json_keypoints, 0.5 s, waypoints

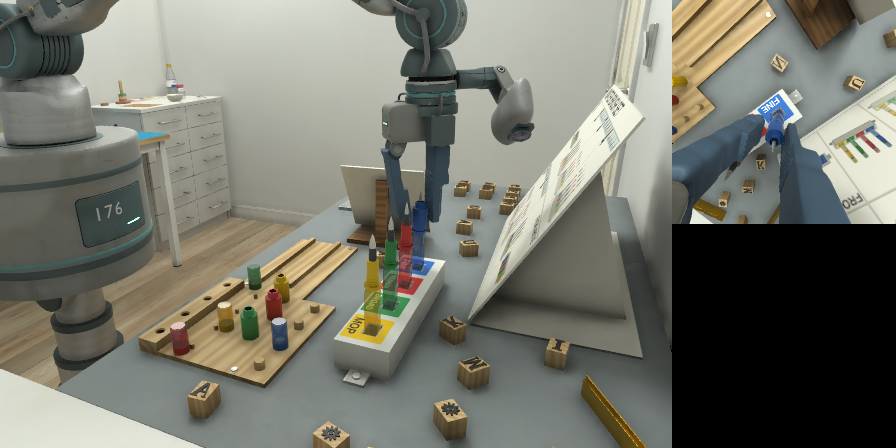R 754 21 119, 2 1 -100, 80 59 2, 26. Base. Camera 915 -613 336, -40 85 -34, 91 42 -2
{"arm": {"points": [751.9, 20.5, 239.1, 735.5, 7.7, 118.7, 772.4, 34.9, 119.5]}, "base": [0.0, 0.0, 0.000]}

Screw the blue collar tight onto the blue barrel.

{"arm": {"points": [740.1, 26.1, 239.4, 745.2, 5.4, 119.2, 736.9, 50.5, 119.8]}, "base": [0.2, -0.2, 0.000]}
